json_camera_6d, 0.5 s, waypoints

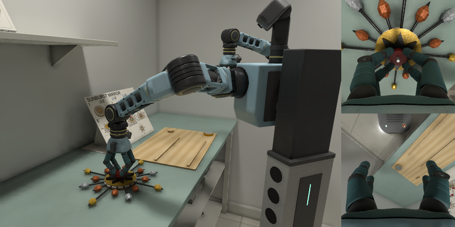R 283 -156 1193, -1 97 24, -93 8 -35, 112, tips 19 -66 131, 19 66 131, -19 66 131, -19 -66 131. L -186 211 885, -1 97 24, 96 8 -28, 16, tips 18 16 129, 19 -16 130, -19 -15 129, -19 17 129. Base. Camera 464, 1 -97 -24
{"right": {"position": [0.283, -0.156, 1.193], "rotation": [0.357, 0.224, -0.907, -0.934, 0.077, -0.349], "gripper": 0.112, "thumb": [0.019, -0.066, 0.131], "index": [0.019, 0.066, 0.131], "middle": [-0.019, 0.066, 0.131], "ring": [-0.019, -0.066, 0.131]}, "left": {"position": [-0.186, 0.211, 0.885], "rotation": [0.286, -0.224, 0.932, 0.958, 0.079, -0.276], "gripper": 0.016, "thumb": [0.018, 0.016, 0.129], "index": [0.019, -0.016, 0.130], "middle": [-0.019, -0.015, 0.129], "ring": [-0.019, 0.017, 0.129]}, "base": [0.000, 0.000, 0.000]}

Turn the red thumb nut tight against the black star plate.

{"right": {"position": [0.282, -0.156, 1.193], "rotation": [0.357, 0.225, -0.907, -0.934, 0.076, -0.349], "gripper": 0.112, "thumb": [0.019, -0.066, 0.131], "index": [0.019, 0.066, 0.131], "middle": [-0.019, 0.066, 0.131], "ring": [-0.019, -0.066, 0.131]}, "left": {"position": [-0.187, 0.209, 0.885], "rotation": [0.133, -0.233, 0.963, 0.991, 0.040, -0.127], "gripper": 0.021, "thumb": [0.018, 0.019, 0.129], "index": [0.019, -0.019, 0.130], "middle": [-0.019, -0.019, 0.129], "ring": [-0.019, 0.020, 0.129]}, "base": [0.000, 0.000, 0.000]}
